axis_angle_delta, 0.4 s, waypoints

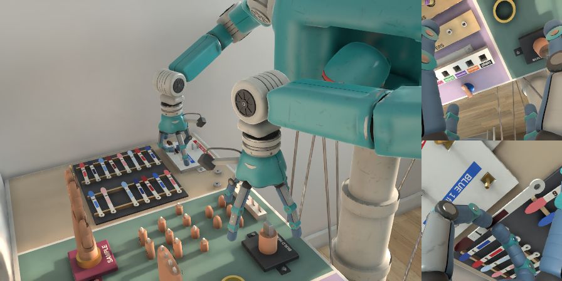R 116 -541 51, -1 -1 -100, 93 -36 0, 5, tips 0 -9 111, 87 0 116, 0 9 111, -86 0 115. L 350 -46 211, 0 0 -100, 0 -100 0, 126, tips 0 73 123, 73 0 123, 0 -73 123, -73 0 123. Base. Camera 817 310 666, -62 -62 -47, -69 72 -4

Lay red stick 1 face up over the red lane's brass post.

right position: -7.8 -0.5 -0.3; rotation: -0.72 0.43 0.54 0.9; gripper: 0.0; thumb: 0.0 0.2 -0.2; index: 0.1 0.0 -0.1; middle: 0.0 -0.3 -0.3; ring: 0.0 0.0 0.0
left position: 0.0 0.0 0.0; rotation: -0.43 -0.85 0.30 0.1
base: 0.0 0.0 0.0
